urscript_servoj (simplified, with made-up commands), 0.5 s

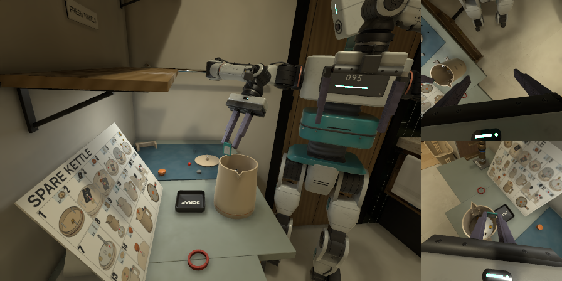R joints 103 80 -102 137 56 -78 -105, 455 -342 1027, 59 -15 -80, -24 -97 1, 29. L joints 110 3 -84 75 -73 101 -106, 439 -37 1137, 0 0 -100, 0 100 0, 128. Torso joints 400. Base. Camera 1043 -163 1261, -86 -36 -35, -40 91 5
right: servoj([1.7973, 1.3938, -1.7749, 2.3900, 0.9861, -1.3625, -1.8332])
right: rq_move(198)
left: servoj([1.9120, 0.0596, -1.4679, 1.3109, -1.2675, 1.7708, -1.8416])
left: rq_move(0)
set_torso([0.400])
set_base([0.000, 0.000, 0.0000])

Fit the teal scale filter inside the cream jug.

right: servoj([1.7426, 1.4018, -1.8609, 2.2062, 1.1483, -0.8971, -2.5062])
right: rq_move(255)
left: servoj([1.9093, 0.0617, -1.4695, 1.3162, -1.2693, 1.7674, -1.8395])
set_torso([0.402])
set_base([0.000, 0.000, 0.0001])
